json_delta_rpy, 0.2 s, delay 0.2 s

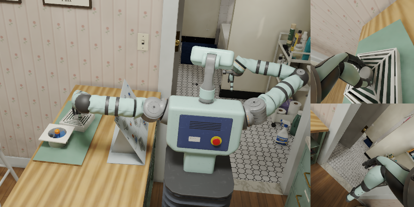R 444 -175 272, 0 0 -100, 100 0 0, 81, tips 13 -10 103, 18 89 104, 3 90 105. L 330 679 58, 1 0 -100, -80 -61 0, 35, tips 12 -16 105, 20 -62 105, 5 -63 105. Base. Camera -1337 172 1207, 85 3 -52, 7 -100 5

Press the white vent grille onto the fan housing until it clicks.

{"left": {"position": {"x": 0.1, "y": 0.7, "z": 9.6}, "grip": 0.21, "thumb": {"thumb_x": 0.1, "thumb_y": -2.3, "thumb_z": -1.0}, "index": {"index_x": -0.3, "index_y": 2.1, "index_z": -0.7}, "middle": {"middle_x": 0.0, "middle_y": 2.2, "middle_z": -0.3}}}
